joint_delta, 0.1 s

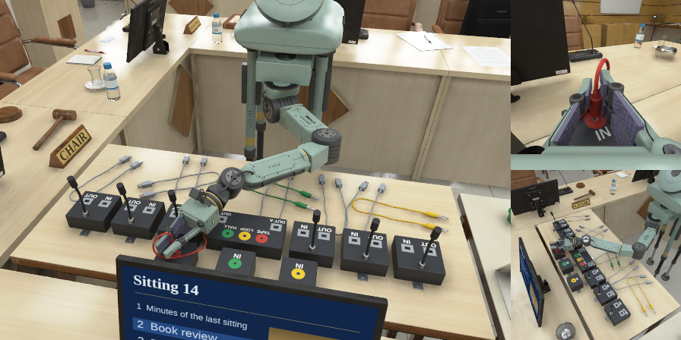R joints -36 97 88 83 145 26 -63, 1024 -157 98, 90 -41 -16, -41 -91 0, 12. Torso joints 432. Base. Camera 1645 163 827, -79 -14 -60, -19 98 1

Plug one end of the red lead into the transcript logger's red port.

R500492504500505500503488 B500500500
